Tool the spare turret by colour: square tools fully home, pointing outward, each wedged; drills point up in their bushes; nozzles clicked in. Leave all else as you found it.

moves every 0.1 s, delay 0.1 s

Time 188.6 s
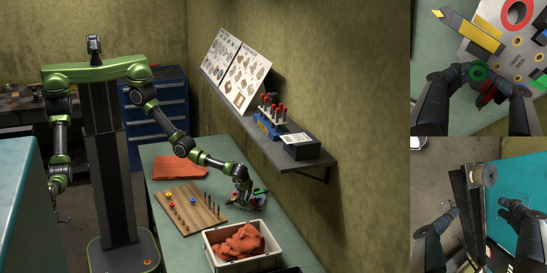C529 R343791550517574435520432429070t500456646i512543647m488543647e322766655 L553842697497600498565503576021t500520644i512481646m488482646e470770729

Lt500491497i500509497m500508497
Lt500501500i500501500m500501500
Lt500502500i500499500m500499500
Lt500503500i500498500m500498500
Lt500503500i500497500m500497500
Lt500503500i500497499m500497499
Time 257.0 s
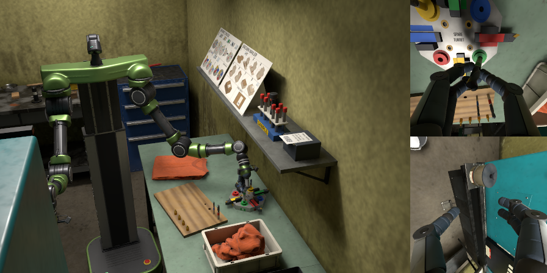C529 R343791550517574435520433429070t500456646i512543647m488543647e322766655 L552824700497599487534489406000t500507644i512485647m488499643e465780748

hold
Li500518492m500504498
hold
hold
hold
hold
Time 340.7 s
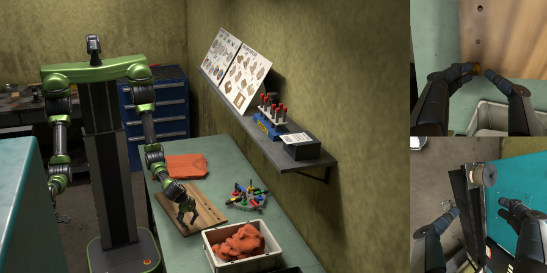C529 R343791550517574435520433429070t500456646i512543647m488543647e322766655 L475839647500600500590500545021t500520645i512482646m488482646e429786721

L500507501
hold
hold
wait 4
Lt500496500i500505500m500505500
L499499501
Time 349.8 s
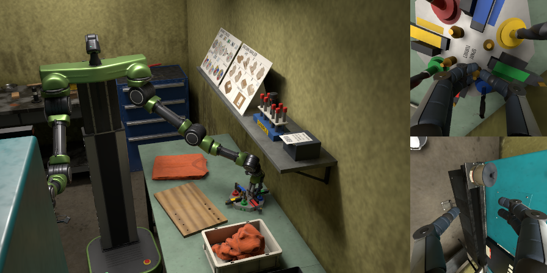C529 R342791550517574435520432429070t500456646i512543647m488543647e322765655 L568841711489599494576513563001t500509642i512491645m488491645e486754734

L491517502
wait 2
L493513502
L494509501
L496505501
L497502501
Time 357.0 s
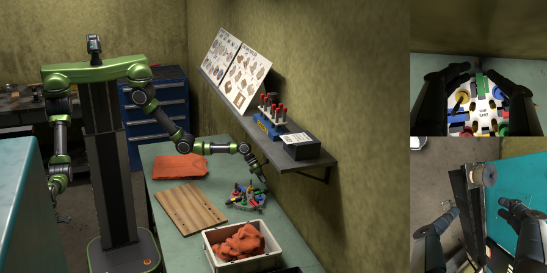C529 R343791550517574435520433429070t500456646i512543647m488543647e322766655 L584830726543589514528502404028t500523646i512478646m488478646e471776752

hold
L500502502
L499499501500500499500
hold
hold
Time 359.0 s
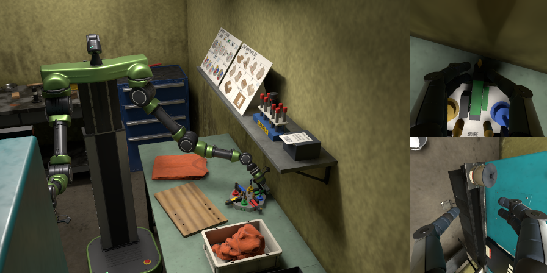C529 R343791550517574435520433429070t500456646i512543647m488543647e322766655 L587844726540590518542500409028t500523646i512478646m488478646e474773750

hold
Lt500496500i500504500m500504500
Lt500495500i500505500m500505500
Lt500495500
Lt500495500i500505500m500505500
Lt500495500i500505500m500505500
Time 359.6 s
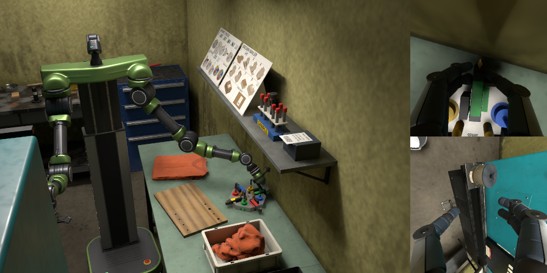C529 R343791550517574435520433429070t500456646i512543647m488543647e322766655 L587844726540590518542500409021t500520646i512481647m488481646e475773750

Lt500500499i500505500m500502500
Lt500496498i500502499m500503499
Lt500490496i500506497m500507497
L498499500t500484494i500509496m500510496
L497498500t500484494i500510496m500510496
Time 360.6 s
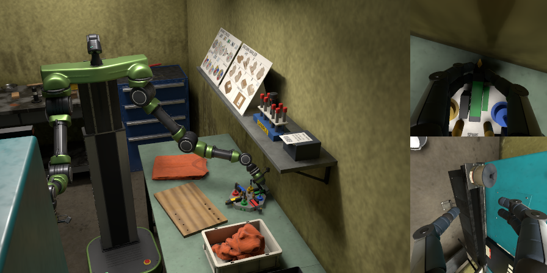C529 R343791550517574435520432429070t500456646i512543647m488543647e322766655 L586844726540590518542500409014t500516645i512485646m488484646e474773750

L498498500
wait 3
L497498500t500491497i500507498m500507498
L497498499t500498500i500501500m500501500
Lt500501500i500499500m500499500
L496498499t500502500i500498500m500498500
L495495499t500504499i500497499m500497499
L495489500i500497500m500497500
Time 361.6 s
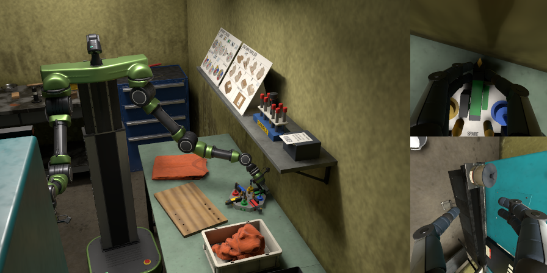C529 R343791550517574435520432429070t500456646i512543647m488543647e322766655 L586844726540590518542500409018t500518646i512483647m488483647e474774750

L495476500i500497500m500497500
L494463499499500501500t500501500m500497500
L489451496498500505500m500498500
L481444492495500510500t500501501i500499500m500499500
L465442485492500517500
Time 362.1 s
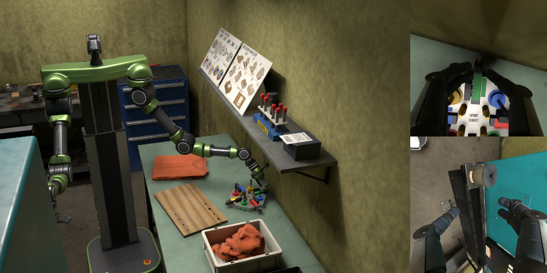C529 R343791550517574435520433429070t500456646i512543647m488543647e322766655 L583833725538591517541500409025t500521645i512479647m488479647e470776750

L454445480490500522500
L461462484492500518500
L478480492
hold
hold
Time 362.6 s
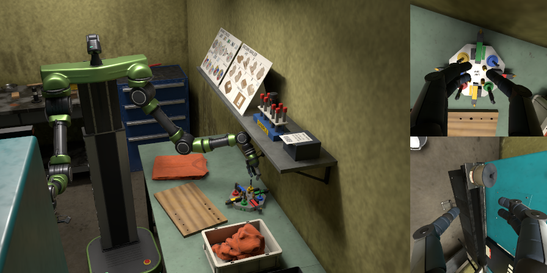C529 R343791550517574435520433429070t500456646i512543647m488543647e322766655 L569813718516598507542499409026t500522646i512479647m488479647e470777750

hold
L484489494497500507500t500504500i500496500m500496500
L470479488494500513500t500512500i500488500m500488500
L469479487494500513500t500520500i500480500m500480500
L479489492496500509500t500518500i500482500m500482500
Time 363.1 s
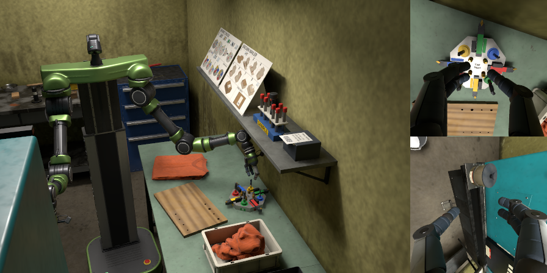C529 R343791550517574435520433429070t500456646i512543647m488543647e322766655 L564810716508600503542500409034t500526646i512475647m488475647e470776750

L490499496
L496505499
L498505500
L499503501
hold
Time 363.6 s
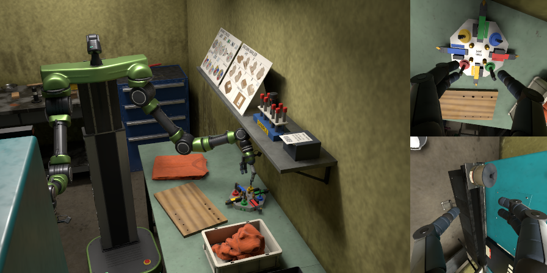C529 R343791550517574435520433429070t500456646i512543647m488543647e322766655 L559809714500600500542500409069t500544646i512458647m488457647e470776749

hold
hold
hold
hold
hold
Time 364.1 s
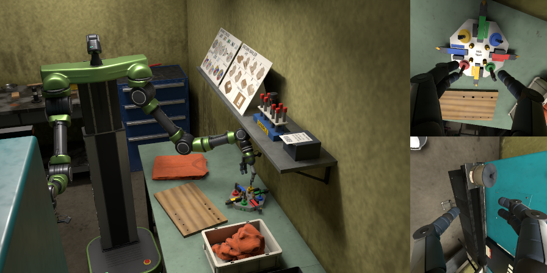C529 R343791550517574435520433429070t500456646i512543647m488543647e322766655 L559810714500600500542500409069t500544646i512457647m488457647e470776750

hold
hold
hold
hold
hold
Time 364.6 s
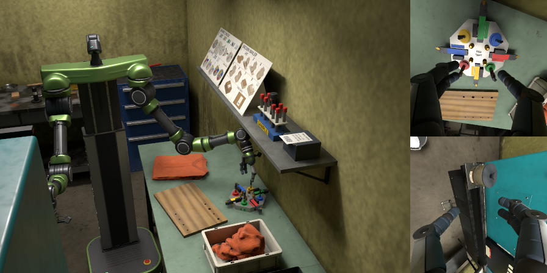C529 R343791550517574435520433429070t500456646i512543647m488543647e322766655 L559810714500600500542500409069t500544646i512457647m488457647e470776750

done
